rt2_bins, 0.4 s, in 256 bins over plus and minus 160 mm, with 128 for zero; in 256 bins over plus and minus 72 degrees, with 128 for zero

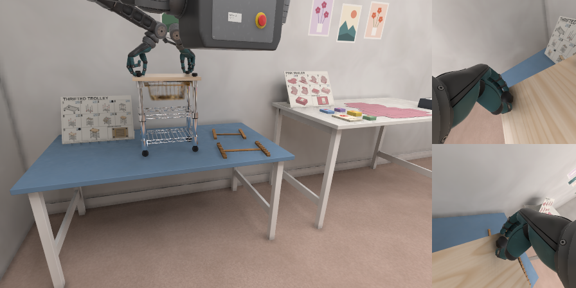R 599 -137 445, 0 -1 -100, 44 -90 1, 37, tips 15 21 124, 23 73 126, 6 73 125, -10 41 60. L 495 179 443, 0 -2 -100, -16 -99 2, 26, tips 15 -24 125, 24 -66 126, 7 -64 126, -10 -40 66. Base. Camera -744 534 529, 78 -52 -34, -54 -84 2

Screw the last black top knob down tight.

0 129 128 128 128 128 213 158 128 129 128 128 128 128 128 127 128 128 128 131 128 128 128 129 127 44 235 129 112 124 127 135 125 127 131 126 128 128 126 128 128 128
